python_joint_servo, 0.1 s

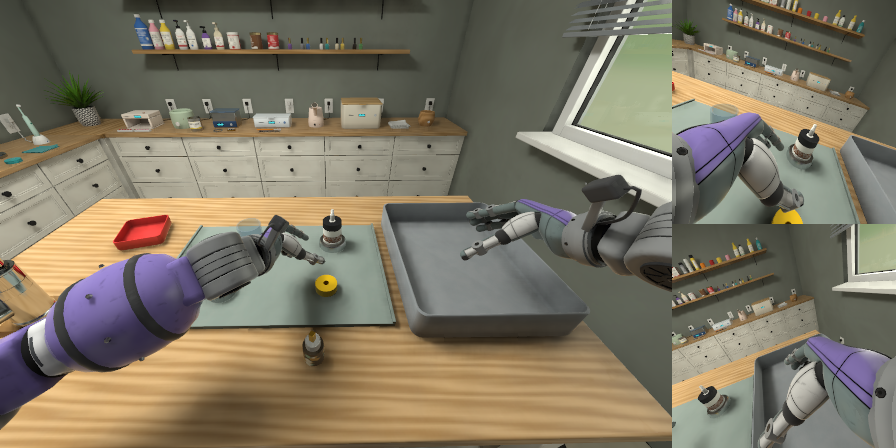R joints 63 80 -34 129 52 -45 102, 520 -228 175, 36 68 -64, 88 -47 0, 96, tips 15 -12 123, 21 106 124, 4 106 125, -12 107 122. L joints 75 44 -58 119 20 -63 115, 576 60 92, 36 -67 -65, -88 -47 -1, 44, tips 16 -6 124, 15 -87 125, 7 -44 73, -10 -40 65. Torso joints 418. Base. Head 1 35. Camera 179 1 435, 81 1 -58, 1 -100 0
right.servo_j([1.093, 1.404, -0.595, 2.249, 0.907, -0.782, 1.789])
right.gripper.move(0.096)
right.move_thumb(0.015, -0.012, 0.123)
right.move_index(0.021, 0.106, 0.124)
right.move_middle(0.004, 0.106, 0.125)
right.move_ring(-0.012, 0.107, 0.122)
left.servo_j([1.315, 0.765, -1.012, 2.074, 0.350, -1.099, 2.008])
left.gripper.move(0.044)
left.move_thumb(0.016, -0.006, 0.124)
left.move_index(0.015, -0.087, 0.125)
left.move_middle(0.007, -0.044, 0.073)
left.move_ring(-0.010, -0.040, 0.065)
torso.move(0.418)
base.move(0.000, 0.000, 0.000)
head.move(0.013, 0.619)

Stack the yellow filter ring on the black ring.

right.servo_j([1.093, 1.402, -0.595, 2.248, 0.906, -0.783, 1.788])
right.move_ring(-0.013, 0.107, 0.122)
left.servo_j([1.262, 0.871, -1.026, 2.169, 0.395, -0.993, 1.969])
left.move_middle(0.006, -0.043, 0.074)
left.move_ring(-0.010, -0.040, 0.066)
head.move(0.012, 0.617)
